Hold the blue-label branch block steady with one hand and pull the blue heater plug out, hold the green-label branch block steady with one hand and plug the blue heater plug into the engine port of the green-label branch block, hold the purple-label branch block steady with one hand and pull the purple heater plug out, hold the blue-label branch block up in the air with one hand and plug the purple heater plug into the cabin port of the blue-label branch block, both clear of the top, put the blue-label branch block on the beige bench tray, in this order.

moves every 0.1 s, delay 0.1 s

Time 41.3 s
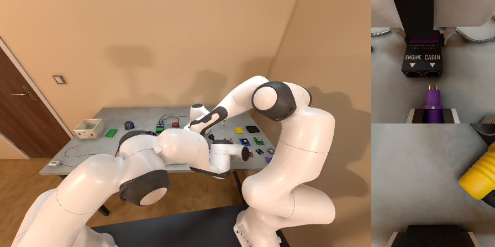C537 R518668417502600497583500556060e578548344 L539666392458564564583500556021e468579306

hold
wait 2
R500500499500500500515
hold
hold
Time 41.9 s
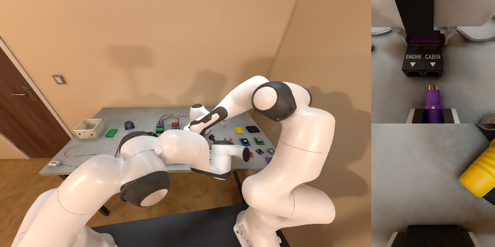C537 R518668416502600497583499556060e578548344 L539666392457564564583500556021e468579305

hold
hold
hold
R500498501 L501497499
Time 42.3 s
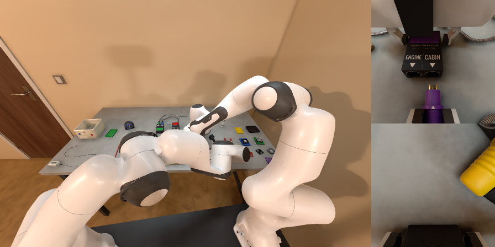C537 R518668416503600497583499556075e578548344 L539666392457564564583500556021e468579306

R500496501 L501492498
R499491501 L502483498
R498485501 L503475497
R495481502500501500500 L502467495500501499500
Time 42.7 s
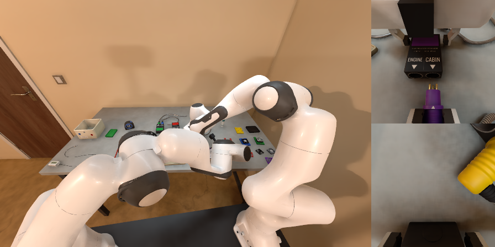C537 R518665417502600497583499556075e578547342 L539661391457564564583500556021e467576304

R491479501499502500500 L499463493
R482480499499503499500 L493464491500503500500
R474482497498506499500 L488468488500504500500
R465486494497508499500 L483475486500506500500
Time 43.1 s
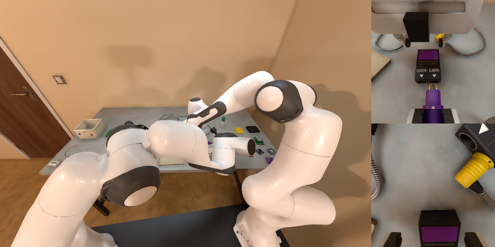C537 R512657417503600496585499553075e575545340 L538645388460564566585500552021e460564300

R458490493497510498500 L478482485499507500500
R452495491496511498500 L474489483499508500500
R449497490496511498500 L472492482499509500500
R449498490496512499500 L471495481499509500500
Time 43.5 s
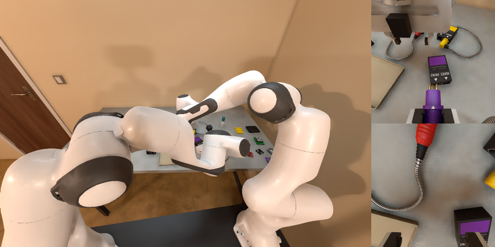C537 R493653413504599490592500538075e568550346 L528638381469564570591499541021e447550295

R448499490496512499500 L471497481499508500500
R448500490496512499500 L471497482499508500500
R448501490496512500500 L471497482499509500500
R449502490496512500500 L471496482499509500500
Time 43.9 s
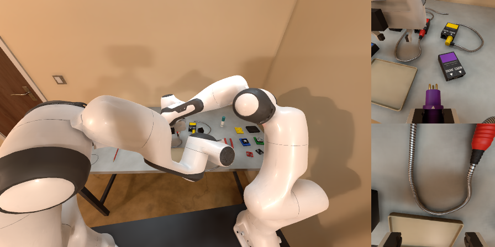C537 R470652409504599483598499520075e557559352 L515637372479564574596499527021e433540289

R451502490496511500500 L473496483499508500500
R455502491497510500500 L476496485500507500500
R463502493498508501500 L480497487500506500500
R473502495498506501500 L485497490499505501500
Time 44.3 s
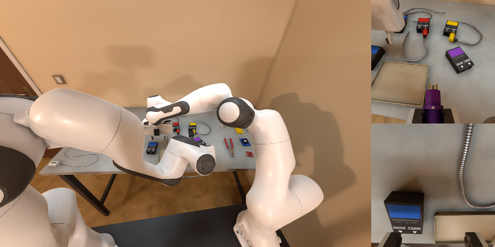C537 R449653405501597477600499503075e546570355 L504635365490564576599499514021e420535284

R482501497499504501500 L490498495499503501500
R489501498 L494499498
R496500499500501500500 L498499499
hold
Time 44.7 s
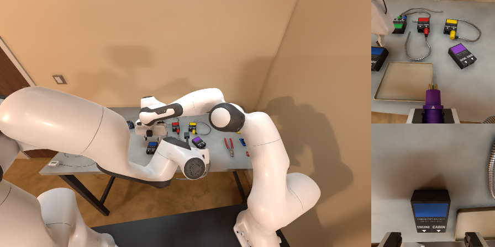C537 R442653403499597476600500497075e542573355 L500634362492565576599500510021e417534283

R500500500
hold
hold
R500506500 L500500500
